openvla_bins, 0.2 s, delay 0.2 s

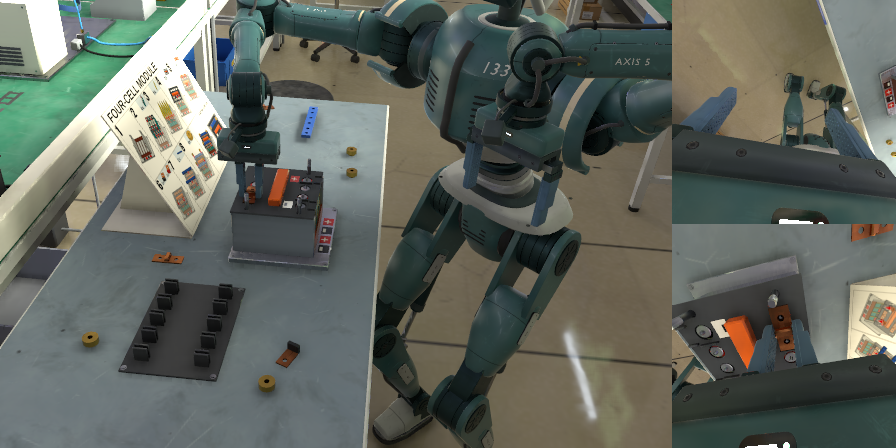R -166 -66 1314, -4 83 56, -100 -8 5, 21. L 234 -38 943, -4 82 57, -64 -46 61, 110. Base. Camera 824, 4 -82 -57

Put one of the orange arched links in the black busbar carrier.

128 128 128 128 128 128 1 128 128 128 128 128 128 255 128 128 128
